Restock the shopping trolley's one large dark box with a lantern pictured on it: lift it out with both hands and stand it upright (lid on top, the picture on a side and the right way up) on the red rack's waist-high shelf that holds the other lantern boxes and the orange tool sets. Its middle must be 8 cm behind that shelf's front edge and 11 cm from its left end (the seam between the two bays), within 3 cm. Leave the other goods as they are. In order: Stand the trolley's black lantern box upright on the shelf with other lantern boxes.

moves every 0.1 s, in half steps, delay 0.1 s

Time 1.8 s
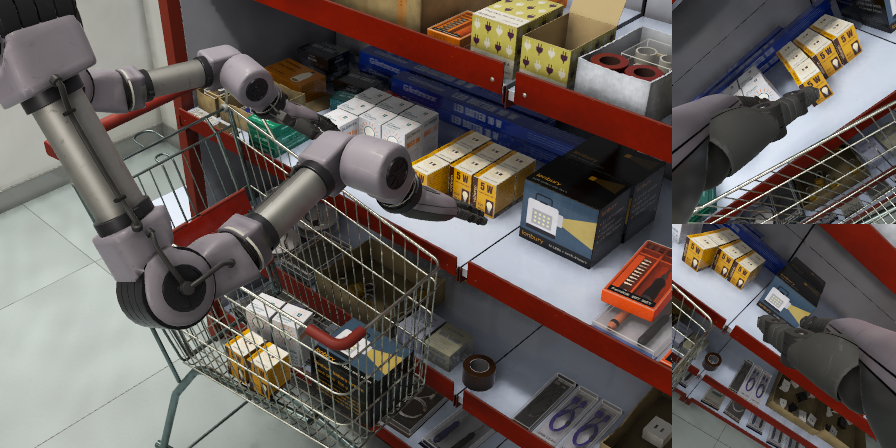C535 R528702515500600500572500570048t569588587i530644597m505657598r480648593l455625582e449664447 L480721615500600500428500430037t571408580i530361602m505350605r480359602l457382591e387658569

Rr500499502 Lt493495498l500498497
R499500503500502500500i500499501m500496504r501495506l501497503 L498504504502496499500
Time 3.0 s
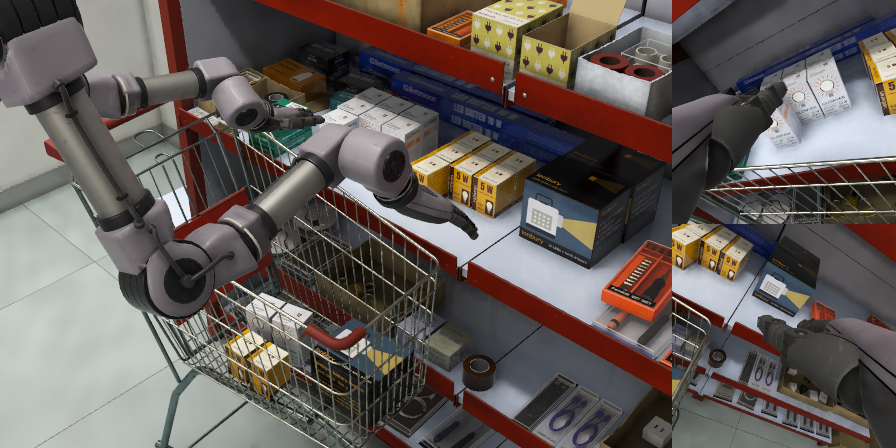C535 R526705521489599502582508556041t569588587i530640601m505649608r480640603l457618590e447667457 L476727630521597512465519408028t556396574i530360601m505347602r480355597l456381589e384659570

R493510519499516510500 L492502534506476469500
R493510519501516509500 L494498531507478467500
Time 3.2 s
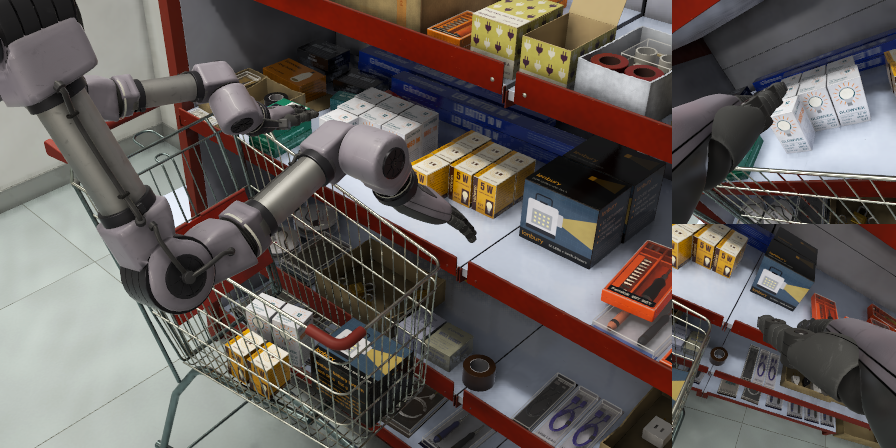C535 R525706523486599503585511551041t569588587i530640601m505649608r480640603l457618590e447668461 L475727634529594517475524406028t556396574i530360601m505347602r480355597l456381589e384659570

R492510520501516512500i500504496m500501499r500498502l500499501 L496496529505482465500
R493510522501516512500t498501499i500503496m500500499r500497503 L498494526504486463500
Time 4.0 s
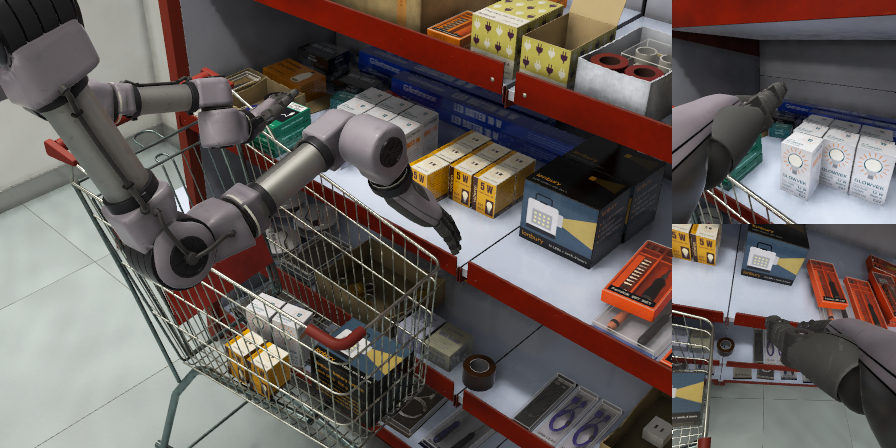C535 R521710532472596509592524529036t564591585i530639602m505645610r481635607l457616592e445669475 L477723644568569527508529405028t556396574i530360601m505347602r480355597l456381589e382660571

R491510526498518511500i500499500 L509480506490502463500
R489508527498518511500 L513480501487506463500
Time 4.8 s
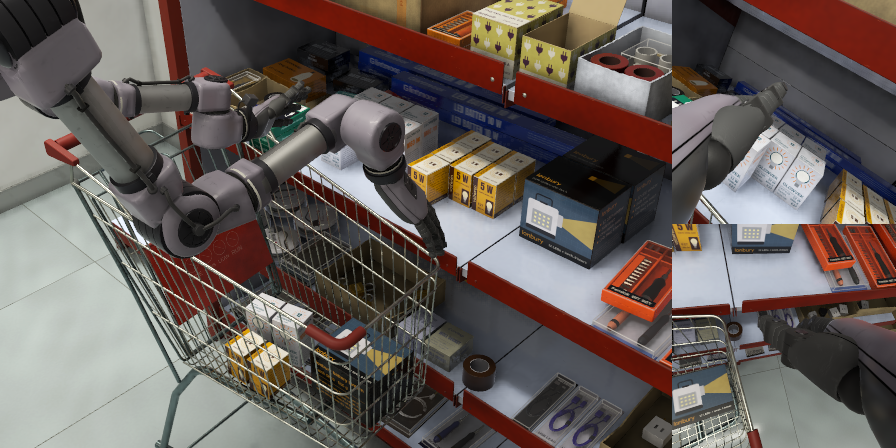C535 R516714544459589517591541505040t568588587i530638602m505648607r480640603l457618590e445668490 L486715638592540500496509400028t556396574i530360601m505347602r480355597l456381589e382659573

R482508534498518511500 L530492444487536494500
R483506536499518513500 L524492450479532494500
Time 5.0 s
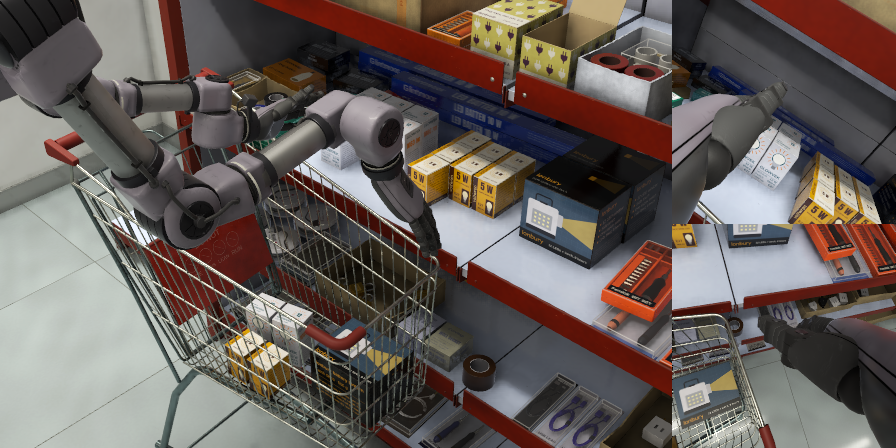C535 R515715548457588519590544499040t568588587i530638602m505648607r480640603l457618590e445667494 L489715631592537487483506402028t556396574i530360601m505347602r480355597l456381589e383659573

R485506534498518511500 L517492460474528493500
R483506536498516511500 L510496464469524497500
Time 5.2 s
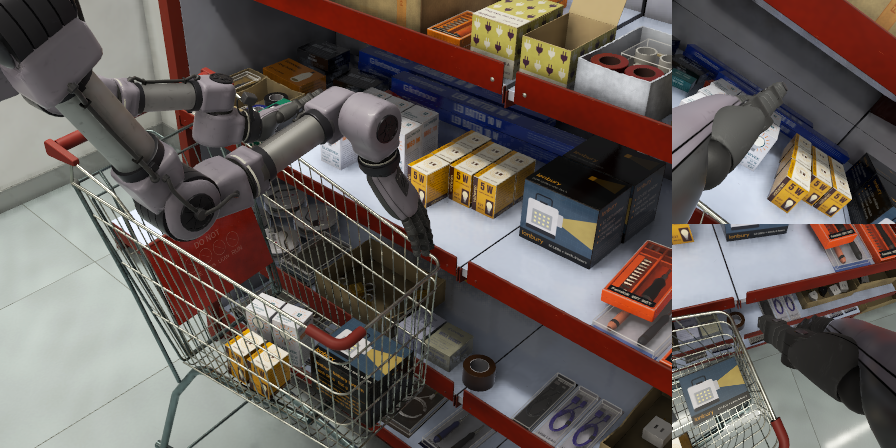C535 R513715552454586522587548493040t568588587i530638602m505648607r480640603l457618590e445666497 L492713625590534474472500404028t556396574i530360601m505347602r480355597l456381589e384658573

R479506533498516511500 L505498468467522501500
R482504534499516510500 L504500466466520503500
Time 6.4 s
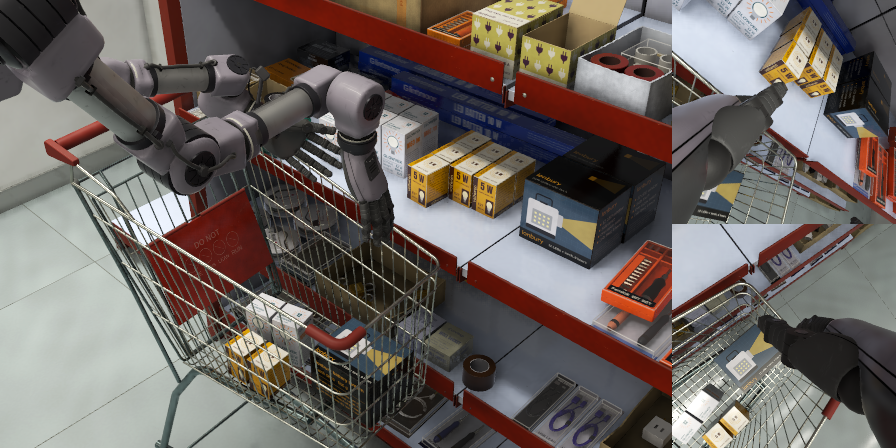C535 R500717573446577536568564464040t568588587i530638602m505648607r480640603l457618590e443658515 L490714607570517431458432440028t556396574i530360601m505347602r480355597l456381589e389653577

R476500533498514508500 L485504496477500530500
R475502531497514509500 L482504495478498532500
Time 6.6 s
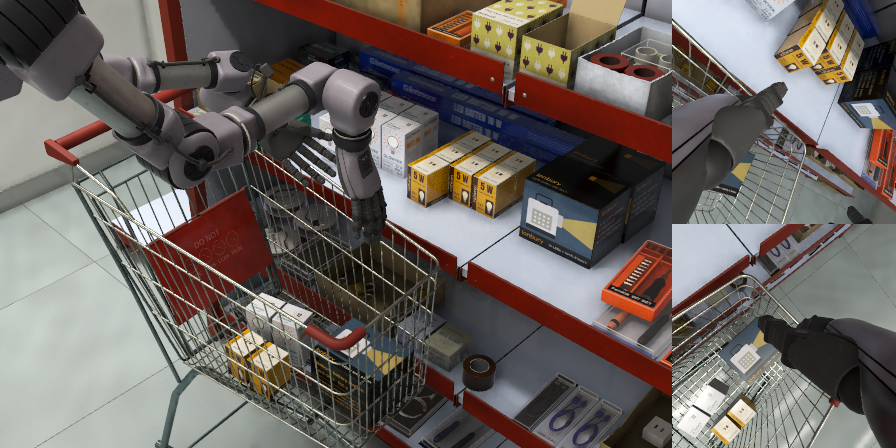C535 R497717576446575538564566460040t568588587i530638602m505648607r480640603l457618590e443657517 L489715606568518429465423447028t556396574i530360601m505347602r480355597l456381589e390652578

R474500529498514508500 L482502498479496533500
R474500529497512507500 L481502501482494534500
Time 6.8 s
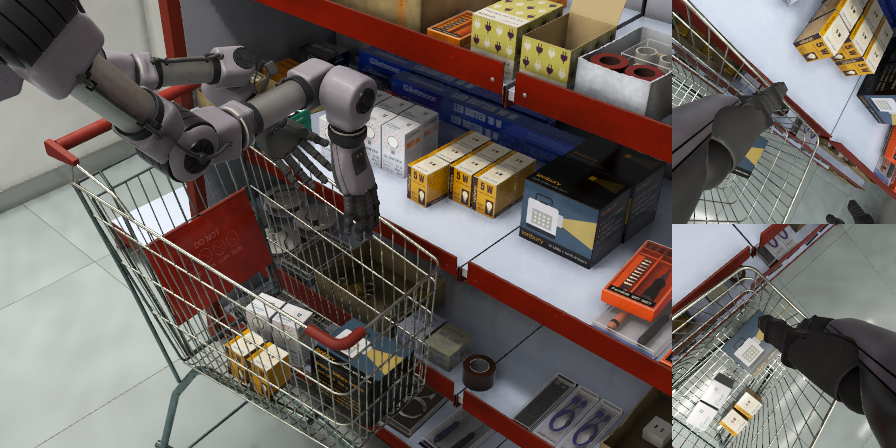C535 R495718580445574540559568456040t568588587i530638602m505648607r480640603l457618590e442656519 L487715606566519428474415454028t556396574i530360601m505347602r480355597l456381589e391651578

R474502529497512507500 L481500503483494533500
R474500529498514508500 L480500506486492533500
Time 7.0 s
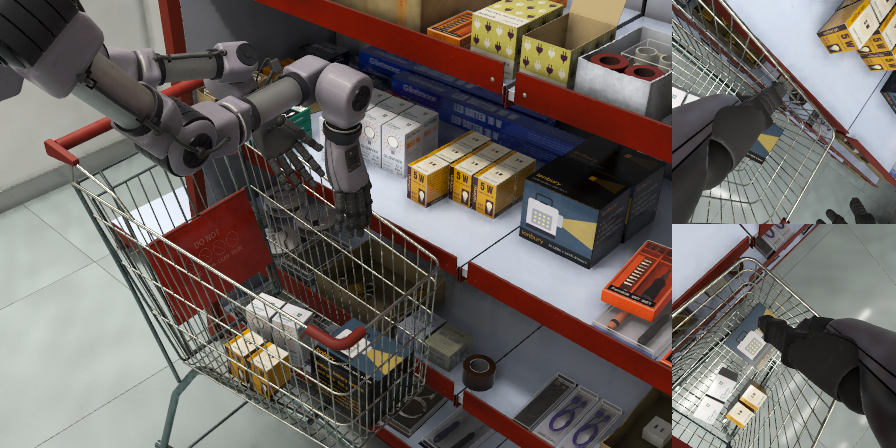C535 R492718583446573542556569453040t568588587i530638602m505648607r480640603l457618590e442655521 L485715606565522428486409460028t556396574i530360601m505347602r480355597l456381589e392650579

R473500528498514508500 L479498509487490535500
R473500525498512508500 L479496509489490534500
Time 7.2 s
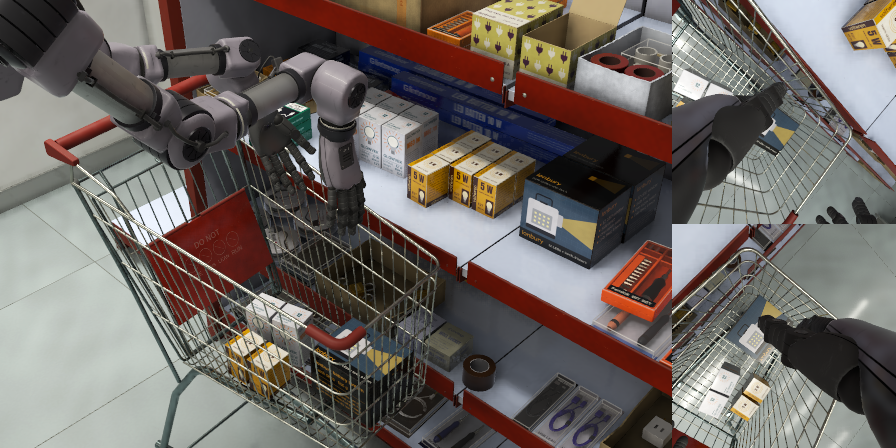C535 R489718586446571544551570450040t568588587i530638602m505648607r480640603l457618590e441653523 L482716606565526428498407464028t556396574i530360601m505347602r480355597l456381589e394649580

R475500524497510507500 L479496509491490530500
R482498519498508504500 L484496508494490523500
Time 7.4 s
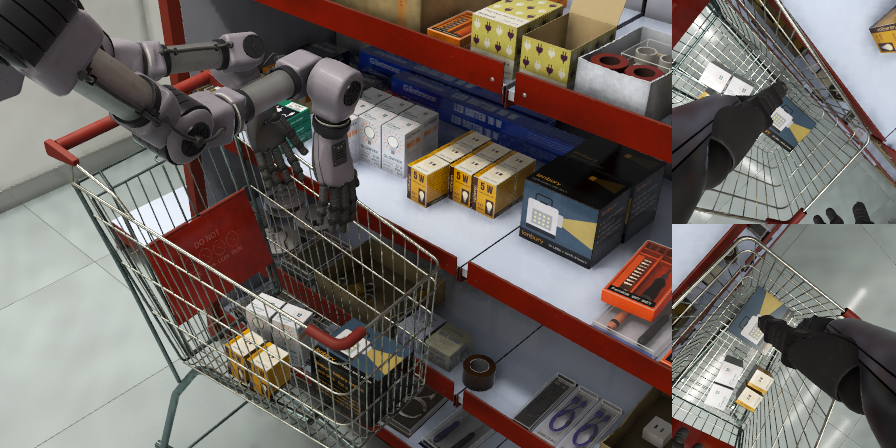C535 R486718589446570546547571447040t568588587i530638602m505648607r480640603l457618590e440652525 L480715607564531430511406469028t556396574i530360601m505347602r480355597l456381589e395647580

R487500513499506503500 L489496505495492518500
R493500507 L493498504498496511500
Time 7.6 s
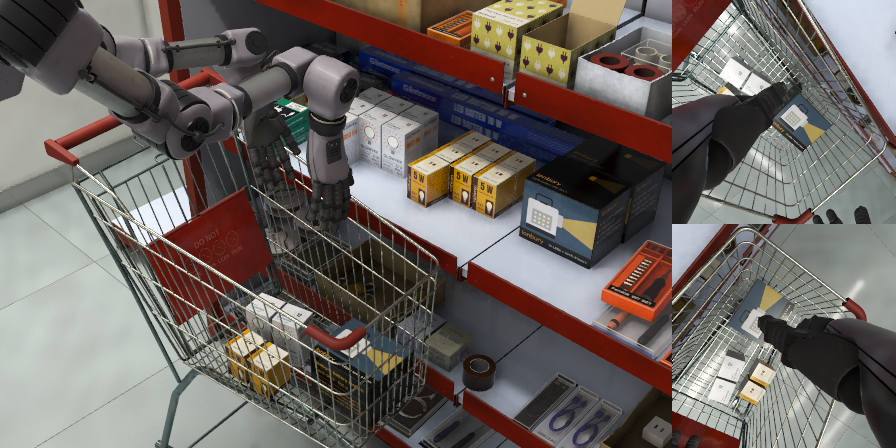C535 R484717591446570547544571445040t568588587i530638602m505648607r480640603l457618590e440651526 L479715608564535432521407472028t556396574i530360601m505347602r480355597l456381589e395646580

hold
hold
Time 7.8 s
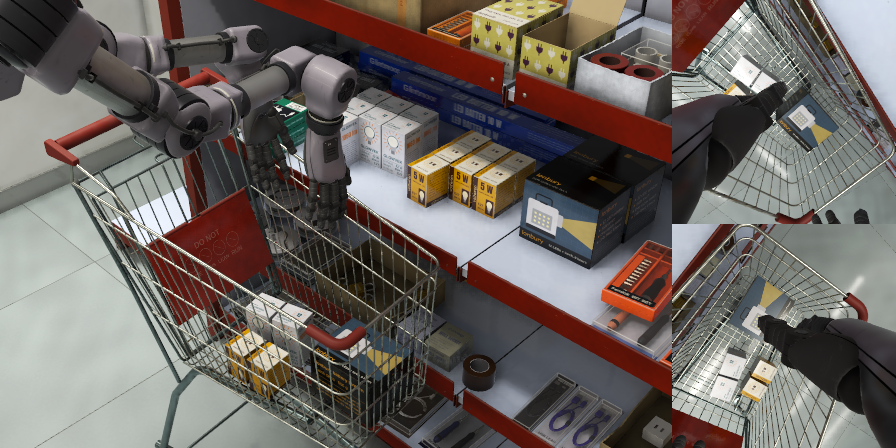C535 R483717592446569548543572445040t568588587i530638602m505648607r480640603l457618590e440651527 L478715609563537432526407473028t556396574i530360601m505347602r480355597l456381589e396646581

hold
B500499500
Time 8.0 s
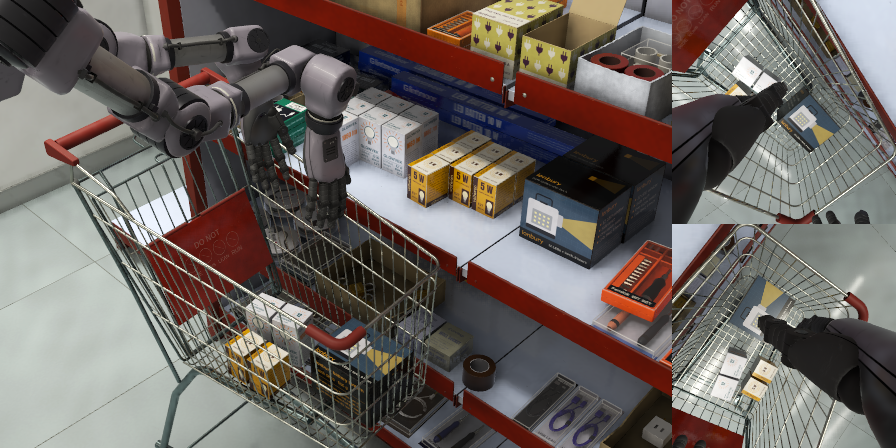C535 R483717592446569548543572445040t568588587i530638602m505648607r480640603l457618590e439651527 L478715609563538432526407473028t556396574i530360601m505347602r480355597l456381589e396645581

B502491503
B505477507
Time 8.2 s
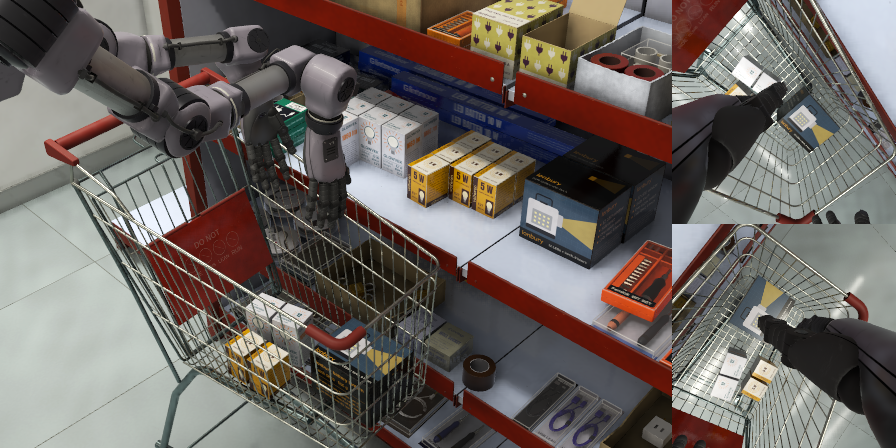C535 R483717592446569548543572445040t568588587i530638602m505648607r480640603l457618590e440651527 L478715609563538432526407473028t556396574i530360601m505347602r480355597l456381589e396645581

B509461512
B512449515
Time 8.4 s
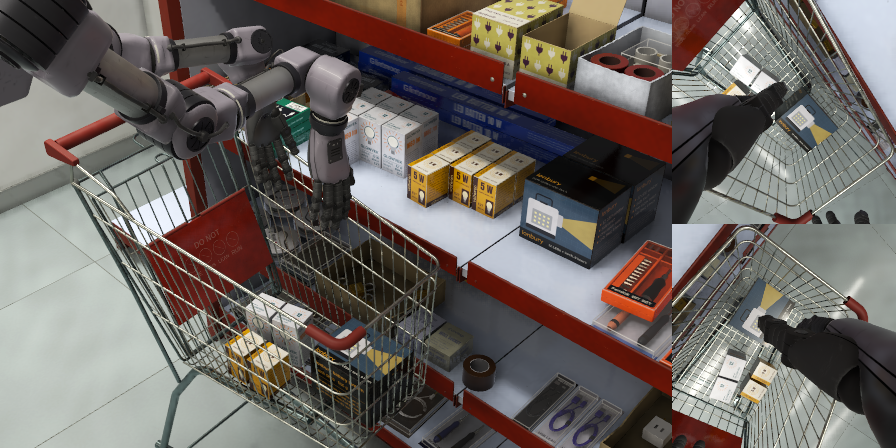C535 R487717591445569547543572445040t568588587i530638602m505648607r480640603l457618590e442651525 L481715607564538433527407473028t556396574i530360601m505347602r480355597l456381589e399645579

B513443517
B513443517
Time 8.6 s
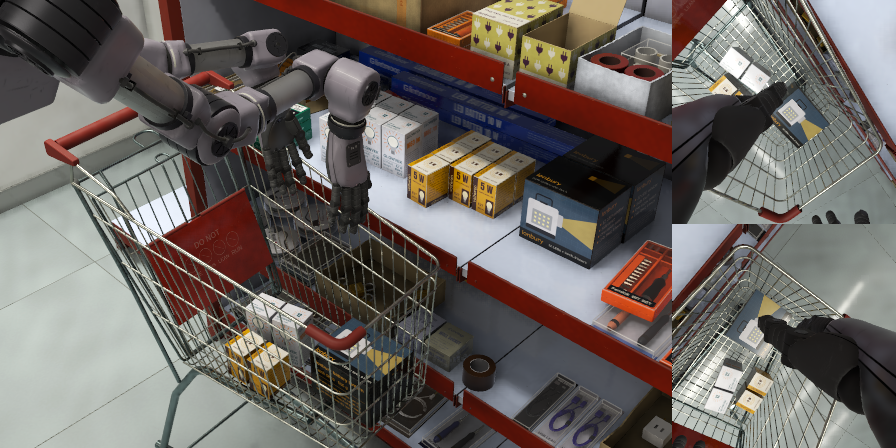C535 R495717587444569546545571446040t568588587i530638602m505648607r480640603l457618590e451651521 L489715603566538435527407474028t556396574i530360601m505347602r480355597l456381589e406645574

B512447517
B510456514
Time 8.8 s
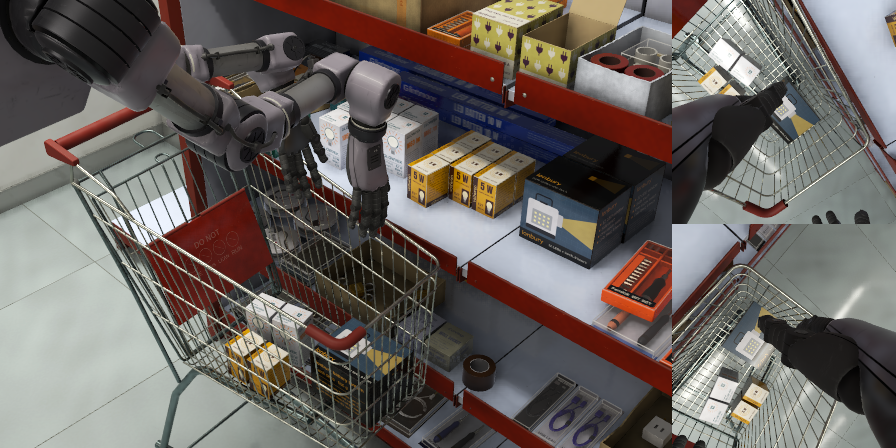C535 R503717583443569544546572448040t568588587i530638602m505648607r480640603l457618590e461651516 L496715599567538436528407475028t556396574i530360601m505347602r480355597l456381589e414645568

B507471509
B503486504
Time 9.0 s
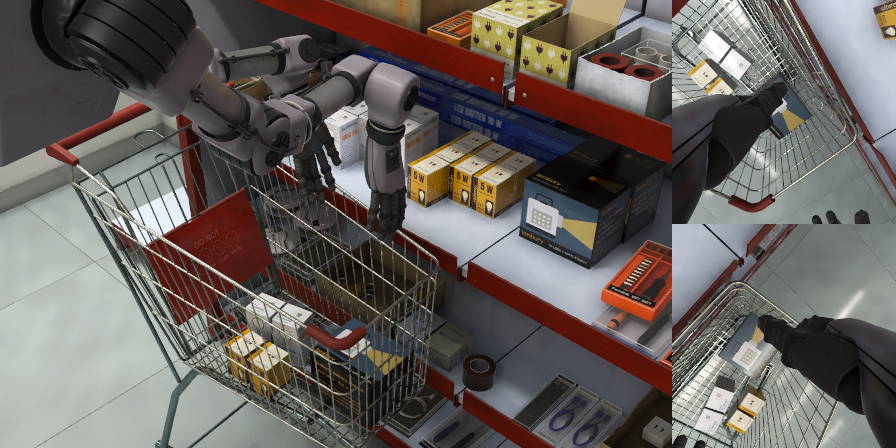C535 R509717581442569543547571448040t568588587i530638602m505648607r480640603l457618590e469651513 L502715597569538438528407475028t556396574i530360601m505347602r480355597l456381589e422645563

hold
hold
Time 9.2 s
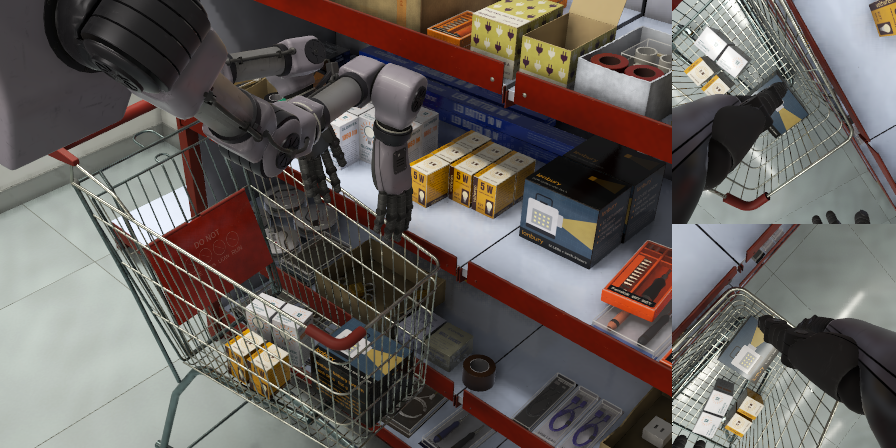C535 R511717580442569543547572449040t568588587i530638602m505648607r480640603l457618590e472651511 L504715596569538438528407475028t556396574i530360601m505347602r480355597l456381589e425645562

hold
R502500499500502500500
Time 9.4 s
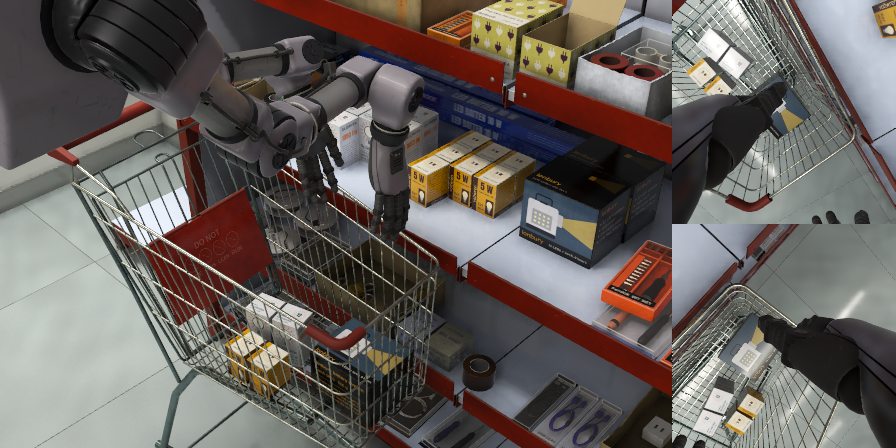C535 R510717580442569543547572449040t568588587i530638602m505648607r480640603l457618590e472651512 L503715596569538438528407475028t556396574i530360601m505347602r480355597l456381589e424645562

hold
hold
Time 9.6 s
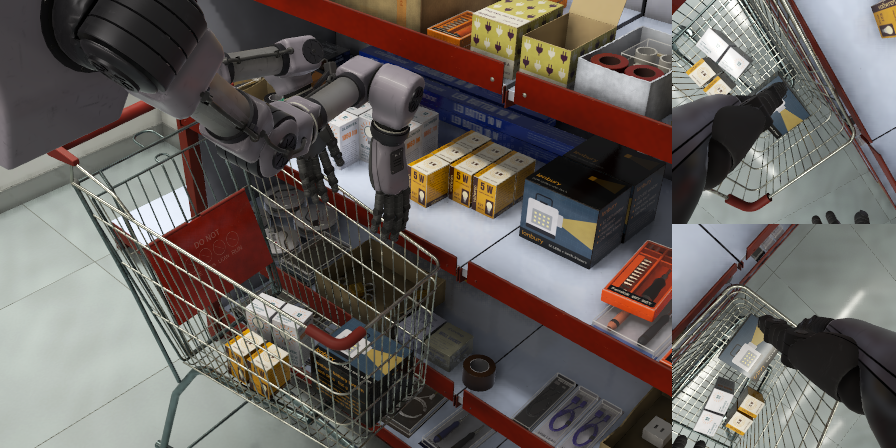C535 R510717580442569544547572448040t568588587i530638602m505648607r480640603l457618590e472651512 L503715596569538438528407475028t556396574i530360601m505347602r480355597l456381589e424645562

hold
R500500500
R500504500 L500504500
R500510500e500510500 L500510500e500510500
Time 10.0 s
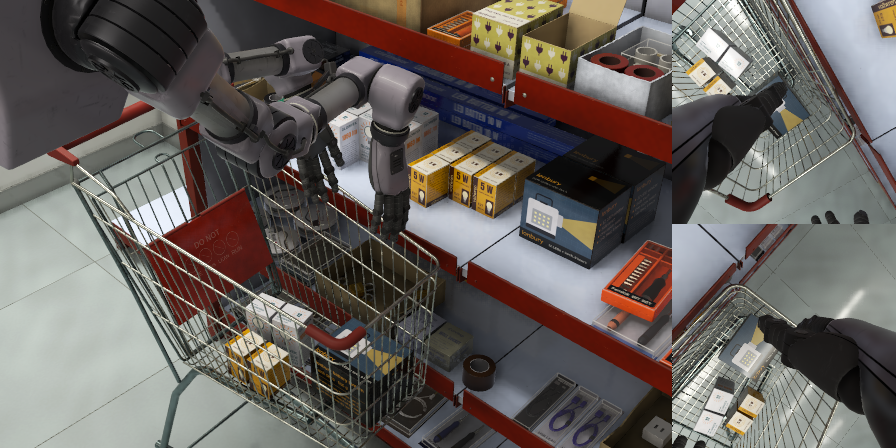C535 R510717580442569544547572448040t568588587i530638602m505648607r480640603l457618590e472651511 L503715596569538438528407475028t556396574i530360601m505347602r480355597l456381589e424645562

R500518500e500520500 L500518500e499522498
R500528500e500530500 L500528500e499532498
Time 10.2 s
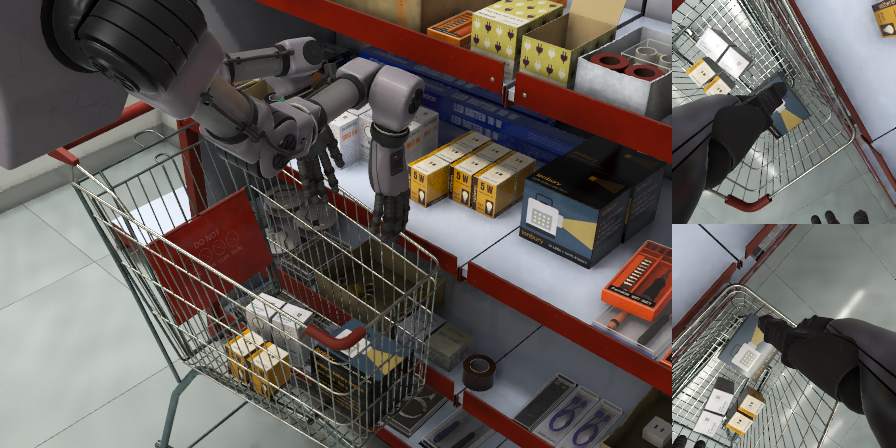C535 R510718580442569544547572448040t568588587i530638602m505648607r480640603l457618590e472652511 L503716596569538438528407475028t556396574i530360601m505347602r480355597l456381589e424646562

R500534500e500536500 L500534500e500536500
R500542500e500542500 L500542500e500542500
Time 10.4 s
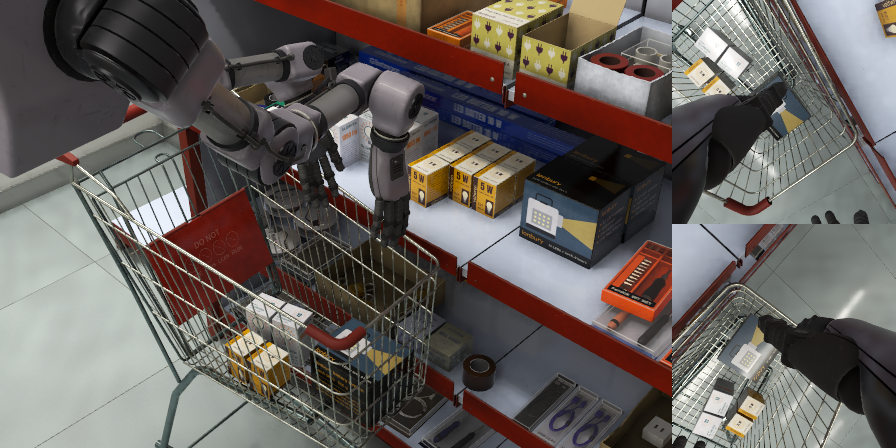C535 R510721580442569544547572448040t568588587i530638602m505648607r480640603l457618590e472654511 L503719596569538438528407475028t556396574i530360601m505347602r480355597l456381589e424649562

R500548500e500542500 L500548500e502540503
R500556500e503542501 L500556500e503536508
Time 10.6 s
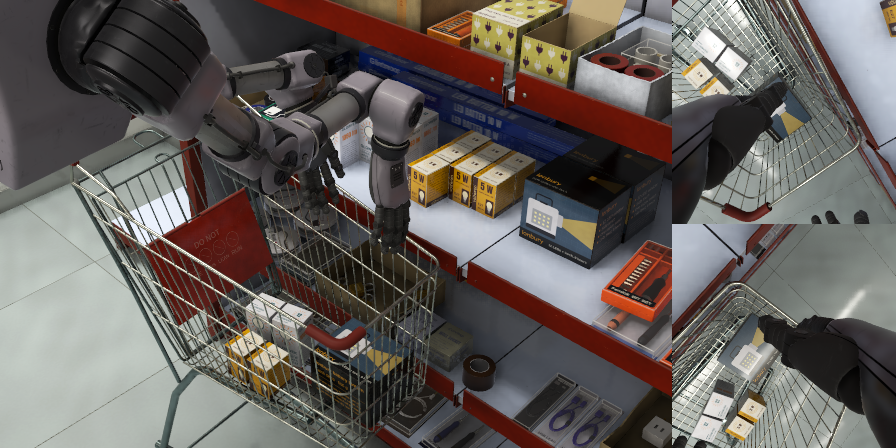C535 R510725580442569544547572448040t568588587i530638602m505648607r480640603l457618590e472659511 L503723596569538438528407475028t556396574i530360601m505347602r480355597l456381589e424653562

R500550500e503542501 L501550502e502538503
R500546500e500544500 L500546500e501542502
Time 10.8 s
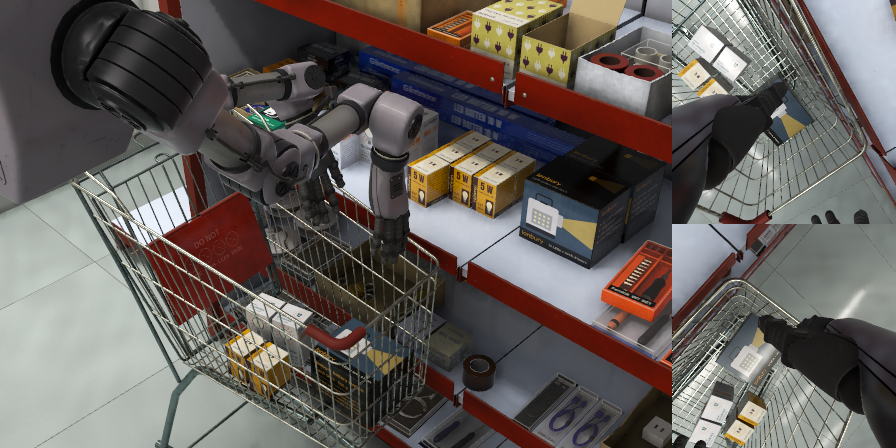C535 R510731580442569544547572448040t568588587i530638602m505648607r480640603l457618590e472663512 L503729596569538438528407475028t556396574i530360601m505347602r480355597l456381589e425657563

R500544500e500544500 L500544500e500544500
R500544500e500544500 L500544500e500544500
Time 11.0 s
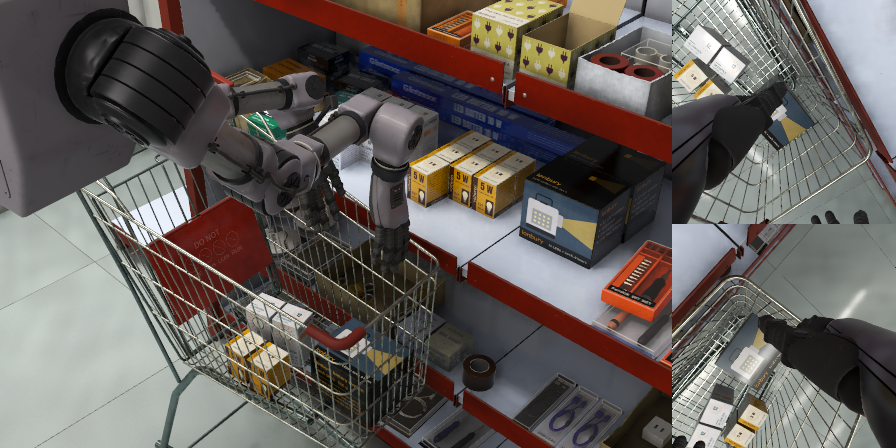C535 R510736580442569544547572448040t568588587i530638602m505648607r480640603l457618590e472668511 L503734596569538438528407475028t556396574i530360601m505347602r480355597l456381589e425661563

R500544500e500544500 L501544502e500544500
R500544500e500544500 L500544500e500544500
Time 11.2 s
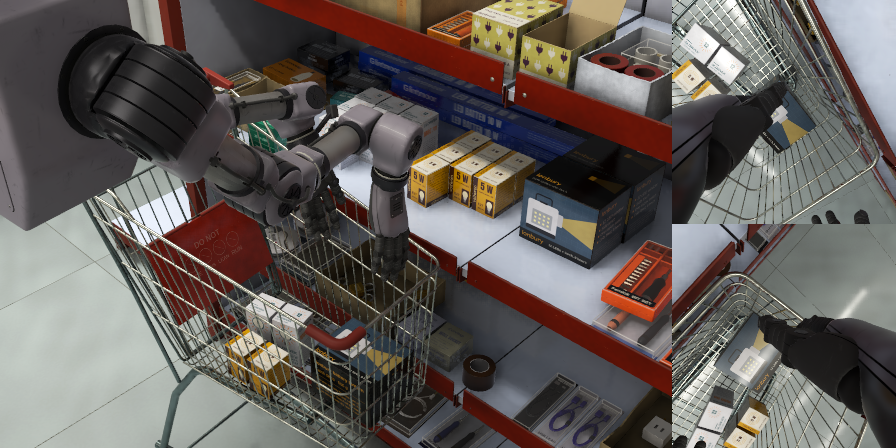C535 R510741580442569544547572448040t568588587i530638602m505648607r480640603l457618590e472672512 L503738596569538438528407475028t556396574i530360601m505347602r480355597l456381589e425666563

R499542498e500544500 L500542500e499546498
R500544500e500544500 L500544500e500544500
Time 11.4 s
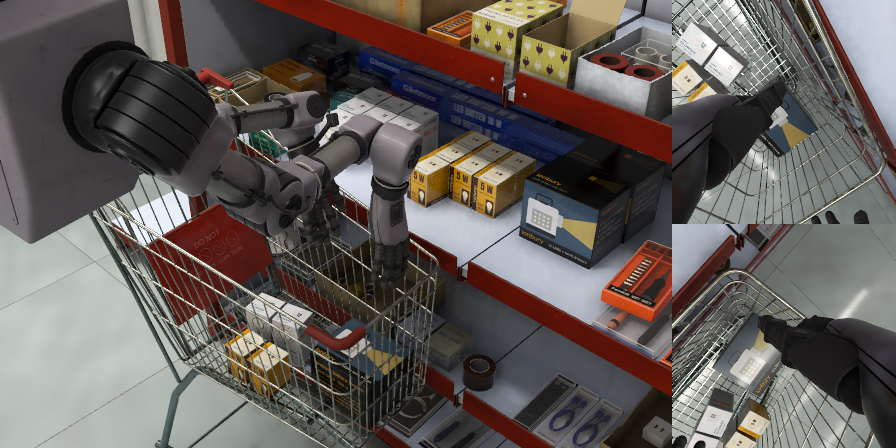C535 R510745580442569544547572448040t568588587i530638602m505648607r480640603l457618590e472677512 L503743596569538438528407475028t556396574i530360601m505347602r480355597l456381589e425670563

R500542500e500544500 L500542500e500544500
R500540500e500544500 L500540500e499544498
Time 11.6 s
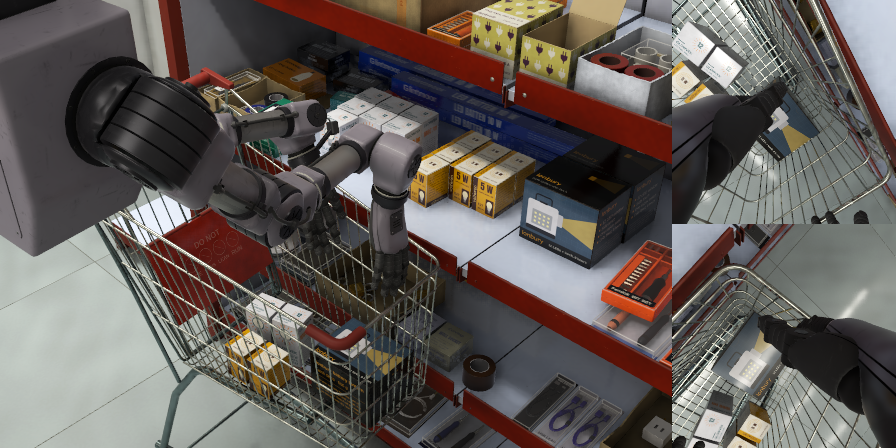C535 R510750580442569544547572448040t568588587i530638602m505648607r480640603l457618590e472681511 L503748596569538438528407475028t556396574i530360601m505347602r480355597l456381589e425675563

R500544500e500542500 L500544500e500542500
R498546501e500542500 L500546500e500542500
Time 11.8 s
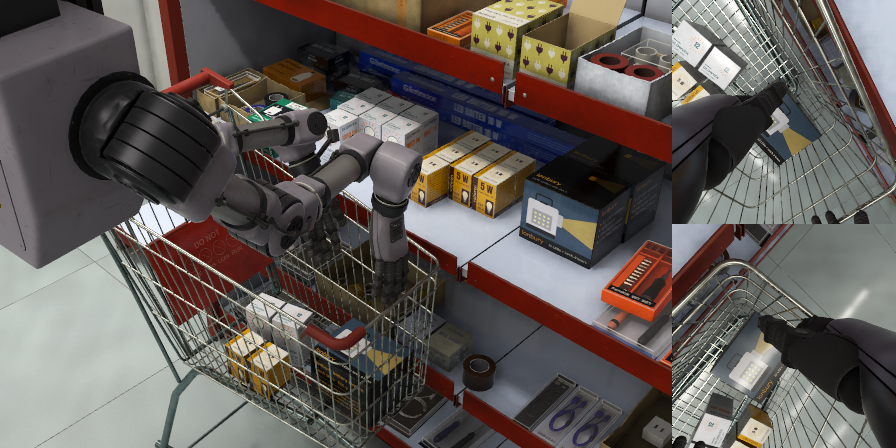C535 R510754580442569544547572448040t568588587i530638602m505648607r480640603l457618590e472686511 L503752597569538438528407475028t556396574i530360601m505347602r480355597l456381589e425679563

R500542500e500544500 L500542500e500546500
R500542500e500544500 L500544500e500546500
